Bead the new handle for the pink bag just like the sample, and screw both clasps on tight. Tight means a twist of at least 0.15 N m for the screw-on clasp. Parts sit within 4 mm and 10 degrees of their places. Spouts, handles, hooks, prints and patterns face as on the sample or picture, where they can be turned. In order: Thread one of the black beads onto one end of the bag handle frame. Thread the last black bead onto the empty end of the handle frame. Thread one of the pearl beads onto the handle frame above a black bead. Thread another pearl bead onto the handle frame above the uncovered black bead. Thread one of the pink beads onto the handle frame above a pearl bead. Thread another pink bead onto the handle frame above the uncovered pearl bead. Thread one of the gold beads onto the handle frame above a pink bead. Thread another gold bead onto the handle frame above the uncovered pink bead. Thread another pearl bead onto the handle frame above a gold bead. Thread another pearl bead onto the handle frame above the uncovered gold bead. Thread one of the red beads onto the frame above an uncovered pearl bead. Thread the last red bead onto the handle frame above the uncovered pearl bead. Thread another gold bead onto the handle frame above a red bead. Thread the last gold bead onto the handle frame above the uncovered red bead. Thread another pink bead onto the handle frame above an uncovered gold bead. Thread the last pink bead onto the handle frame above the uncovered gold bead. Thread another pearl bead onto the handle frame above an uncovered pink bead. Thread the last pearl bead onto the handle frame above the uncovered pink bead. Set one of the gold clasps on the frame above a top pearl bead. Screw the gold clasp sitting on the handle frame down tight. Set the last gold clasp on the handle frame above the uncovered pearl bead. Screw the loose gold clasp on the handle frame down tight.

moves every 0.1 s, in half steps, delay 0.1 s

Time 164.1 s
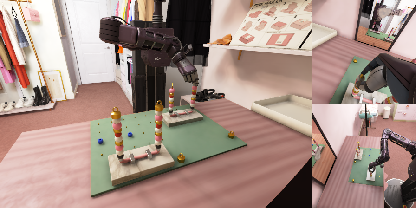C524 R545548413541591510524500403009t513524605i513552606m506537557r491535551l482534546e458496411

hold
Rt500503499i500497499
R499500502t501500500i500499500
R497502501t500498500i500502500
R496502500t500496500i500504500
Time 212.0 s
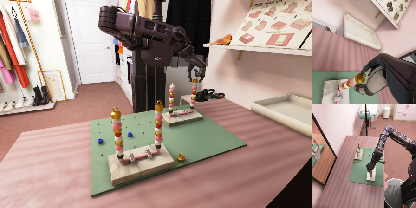C524 R546544413500600500596500472018t508517605i519558606m506538563r492535556l483533550e458487413

R501500503t494508500i505492500
Rt503510499i498490498
Rt508511499i493488497
Rt510507500
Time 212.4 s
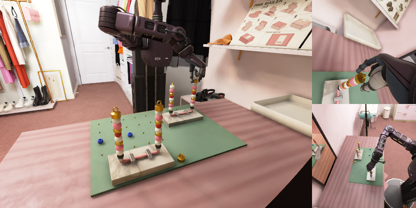C524 R546544413500600500596500472004t500527604i526549606m506538563r492535556l483533550e458487413

Rt508505500i495492498
Rt509505499i495493497
Ri494493497
Rt509505498i493493497
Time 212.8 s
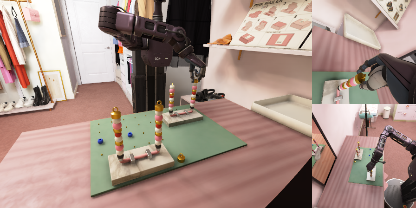C524 R546544413500600500596500472006t503526605i524550606m506538563r492535556l483533550e458487413

Rt510506498i493492497
Rt510507498i494491497
Rt509509497i495491497
Rt508510497
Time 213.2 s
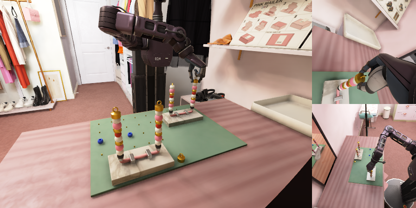C524 R546544413500600499596500472011t510522605i516553606m506538563r492535556l483533550e458487413

Rt504499500i498501500
Rt502496500i499504500
Rt501495500i499505500
Rt498496500i501504500
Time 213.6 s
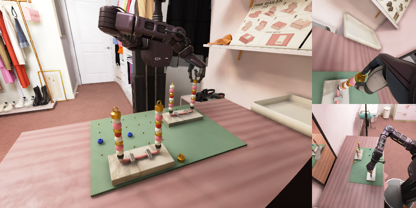C524 R546544413500600500596500472015t514520605i512556606m506538563r492535556l483533550e458487413

Rt492499500i508501500
Rt486503500i513497500
Rt485506500i514494500
Rt491508500i508493500
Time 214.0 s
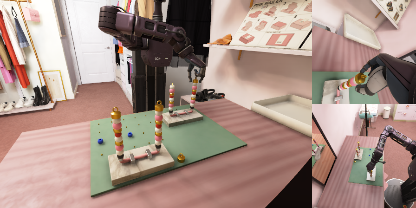C524 R546544413500600500596500472018t507518605i520557606m506538563r492535556l483533550e458487413

Rt500509500i501491499
Rt507511499i495489497
Rt508511499i493489497
Rt508505499i494492497
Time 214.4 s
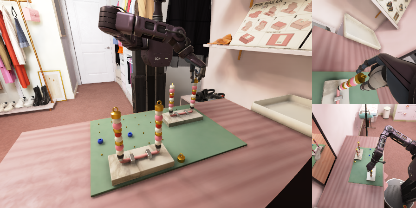C524 R546544413500600499596500472003t501528605i526549606m506538563r492535556l483533550e458487413

Rt508505499
Rt509505499i494493497
Rt509505498
Rt510506498i493493497
